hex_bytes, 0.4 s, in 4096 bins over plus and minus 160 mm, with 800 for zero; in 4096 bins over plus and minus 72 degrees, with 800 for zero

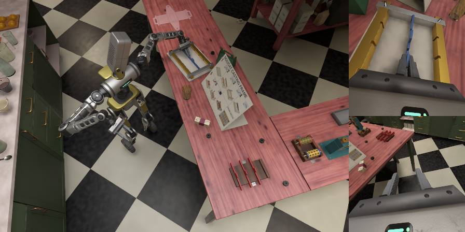R -351 1331 612, 73 53 -43, -51 0 -86, 46. L 82 1556 1536, 40 62 -67, -86 0 -51, 6. Base. Camera 2547, -3 87 49, 100 3 0

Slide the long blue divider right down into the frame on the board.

8008008008008008009427E58038217FE7FF806CD5800800800
